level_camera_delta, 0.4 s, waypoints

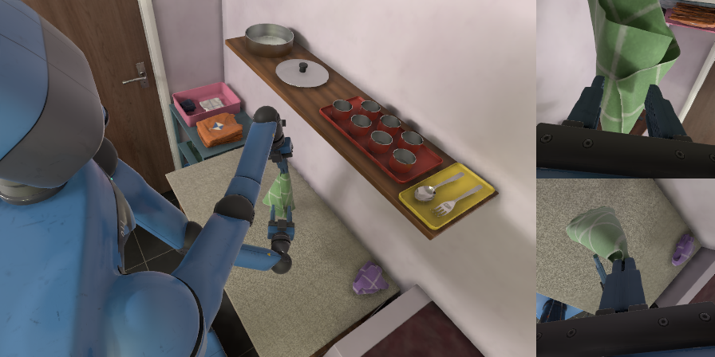R 113 775 739, 34 94 0, 93 -34 -11, 2. L 120 960 696, 3 3 100, -100 0 3, 50. Base. Camera 1147, 5 75 66, 100 -7 0

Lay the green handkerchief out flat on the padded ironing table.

R500500500500500500499 L500500516500500500500 B500500500
